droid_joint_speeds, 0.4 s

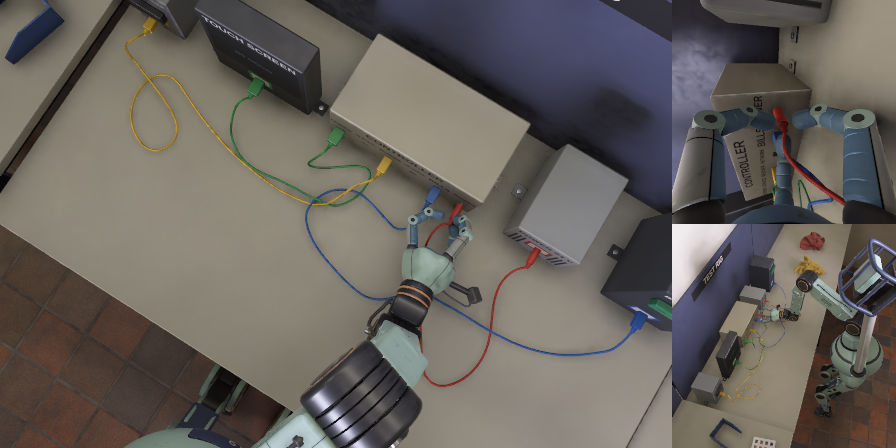R joints 17 55 112 158 68 32, 621 -112 50, 95 7 -30, -29 44 -85, 23, tips 0 -19 131, 17 9 131, -18 10 132. Torso joints 290. Base. Camera 391 -10 1184, 10 6 -99, 54 -84 0

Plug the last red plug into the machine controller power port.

[-0.01, -0.01, 0.03, 0.05, 0.02, -0.03, 0.82, 0.000, -0.003, 0.003, 0.001, 0.002, 0.001, 0.000, 0.000, 0.000, 0.000, 0.000, 0.000, 0.000]
